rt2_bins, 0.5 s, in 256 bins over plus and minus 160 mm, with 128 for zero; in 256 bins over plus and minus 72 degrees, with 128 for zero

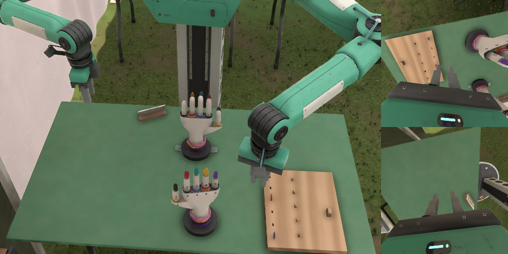R 435 -259 198, -1 1 -100, -100 -8 1, 31. L 656 261 173, -2 0 -100, -26 -96 0, 18. Base. Camera 1388 207 1094, -69 -12 -71, -16 99 -1

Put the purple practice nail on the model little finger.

0 128 128 128 128 128 128 183 174 170 70 128 126 159 213 128 128 128
